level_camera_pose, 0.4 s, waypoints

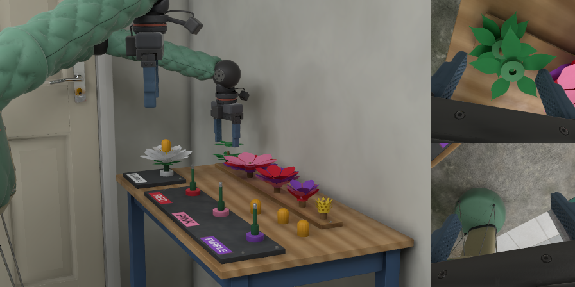R -122 202 1346, 0 100 0, 4 0 -100, 110. L 32 471 2191, 0 100 0, 56 0 -83, 84. Camera 565, 0 21 98, 100 1 0
R469550586500600500504500400110 L508618798500600500556500417084

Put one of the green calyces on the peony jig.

R470551586500600500504500400110 L510612758500600500564500423076
